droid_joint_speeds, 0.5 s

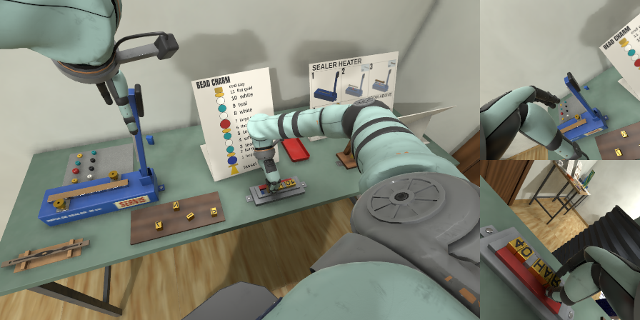R joints 49 64 -75 76 140 -107 -112, 348 -388 40, 0 0 -100, -95 30 0, 8, tips 13 25 105, 13 54 106, 6 38 53. L joints 128 31 -92 97 115 -89 121, 434 -75 426, 0 0 -100, -100 0 0, 81, tips 13 10 103, 18 -89 104, 3 -90 105. Torso joints 334. Base. Camera 79 -49 661, 52 -40 -76, -59 -81 3

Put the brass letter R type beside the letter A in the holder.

[-0.02, 0.02, 0.01, 0.02, -0.02, 0.02, -0.01, 1.00, 0.000, 0.000, 0.000, 0.000, 0.000, 0.000, 0.000, 0.000, 0.000, 0.00, 0.00, 0.00, 0.00, 0.00, 0.00, 0.00, 0.00, 0.000, 0.000, 0.000, 0.000, 0.000, 0.000, 0.000, 0.000, 0.000, 0.000, 0.000, 0.000, 0.000]
